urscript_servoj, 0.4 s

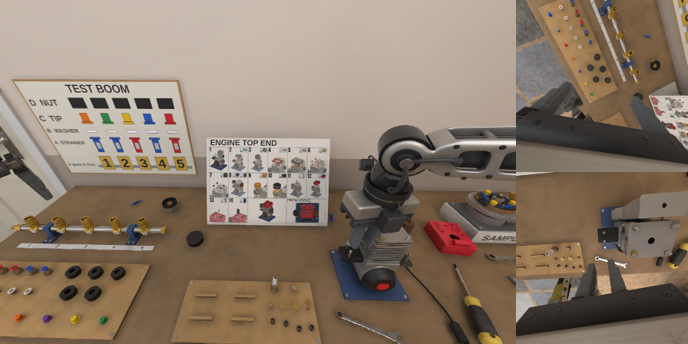R joints 120 66 -123 126 -84 79 57, 351 -266 196, 0 0 -100, -2 -100 0, 22. L joints 136 75 -119 116 -88 91 -99, 410 361 312, 27 11 -96, 66 -74 10, 110. Torso joints 445. Base. Camera 128 -14 538, 82 -13 -55, -16 -99 0
servoj([2.0874, 1.1534, -2.1401, 2.1935, -1.4630, 1.3834, 0.9897]) # right
rq_move(203) # right
servoj([2.3741, 1.3070, -2.0808, 2.0293, -1.5399, 1.5814, -1.7313]) # left
rq_move(0) # left
set_torso([0.445])
set_base([0.000, 0.000, 0.0000])

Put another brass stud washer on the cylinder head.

servoj([1.8675, 0.8087, -2.1444, 2.2207, -1.6263, 1.1657, 0.8226]) # right
servoj([2.3732, 1.3079, -2.0814, 2.0296, -1.5405, 1.5801, -1.7317]) # left
